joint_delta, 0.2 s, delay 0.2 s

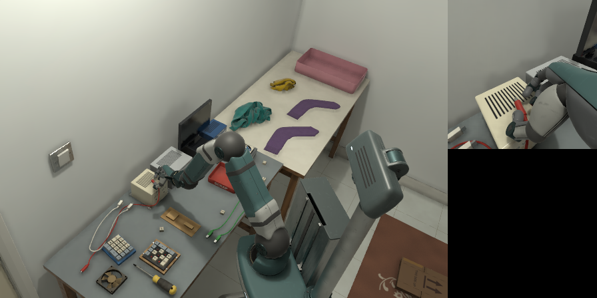R joints 60 38 118 -30 56, 396 -500 111, 66 -13 -74, -20 -98 0, 16, tips 17 25 106, 17 69 108, 6 44 74. Torso joints 617. Base. Camera 492 653 1388, -24 -70 -68, -97 23 10

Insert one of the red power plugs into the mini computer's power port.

R498524482500492492t500505500i500495500m500500500 B500500500
